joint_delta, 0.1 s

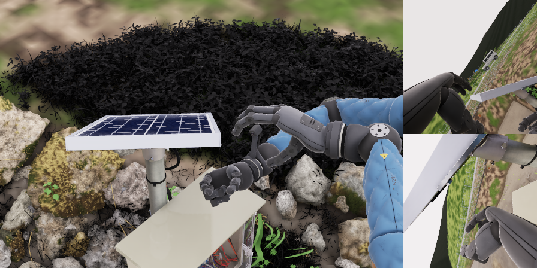R joints 36 50 -46 112 -152 1 -30, 527 -124 1501, 14 90 41, 96 -2 -29, 16, tips 17 24 123, 25 68 125, 6 44 75, -13 40 67. L joints 119 18 -82 115 42 -76 70, 461 -68 1696, 70 -16 -70, -57 47 -67, 75, tips 17 -1 123, 28 -92 125, 6 -93 125, -17 -93 121. Torso joints 730. Camera 603 684 2398, -4 -74 -67, -100 6 -1

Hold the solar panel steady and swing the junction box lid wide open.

R453419555433564449422501t500500500i500500500m500500499r500500499 L494496489512452519507499t500500500i500500500m500500500r500500500 T499
